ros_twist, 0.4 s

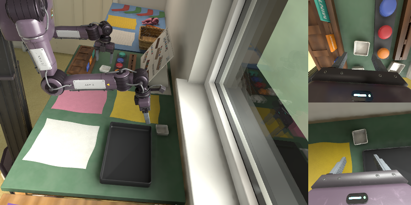R 549 -336 94, 29 -8 -96, -24 -97 0, 85. L 394 207 78, 0 0 -100, 92 -40 0, 76. Base. Camera 246 -1150 846, 29 74 -61, 96 -25 16

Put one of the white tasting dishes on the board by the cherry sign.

right_twist: {linear: {x: 0.000, y: 0.000, z: 0.000}, angular: {x: 0.00, y: 0.00, z: 0.00}}
right_gripper: {position: 0.085}
left_twist: {linear: {x: 0.015, y: 0.005, z: -0.101}, angular: {x: 0.00, y: 0.01, z: -0.02}}
left_gripper: {position: 0.076}
cmd_vel: {linear: {x: 0.000, y: 0.000}, angular: {z: 0.000}}
